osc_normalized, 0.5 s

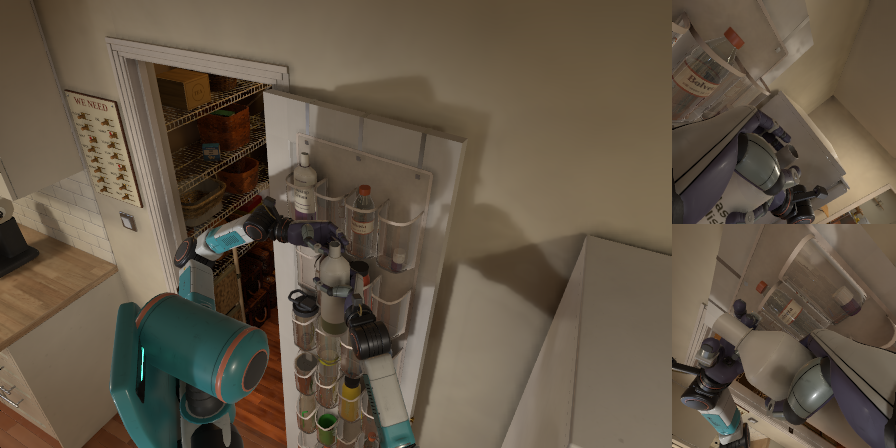R 339 225 1678, -61 79 1, 79 61 0, 42, tips 15 15 121, 20 80 123, 3 65 123, -13 71 119, -28 97 101. L 351 203 1772, 20 -98 0, -98 -20 0, 32, tips 15 -23 122, 24 -75 123, 6 -66 124, -9 -31 78, -18 -32 71. Camera 87 -592 2395, 27 79 -55, 95 -30 2

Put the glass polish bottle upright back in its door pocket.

[0.001, 0.000, 0.000, 0.000, 0.000, 0.000, 0.43, 0.000, 0.000, 0.000, 0.000, 0.000, 0.000, 0.000, 0.000, 0.000, 0.000, 0.000, 0.000, 0.000, 0.000, 0.000, 0.001, 0.000, 0.000, 0.000, 0.000, 0.000, 0.85, 0.001, -0.045, 0.001, 0.000, 0.061, -0.003, 0.000, -0.019, 0.000, 0.000, 0.000, 0.000, 0.000, 0.000, 0.000]
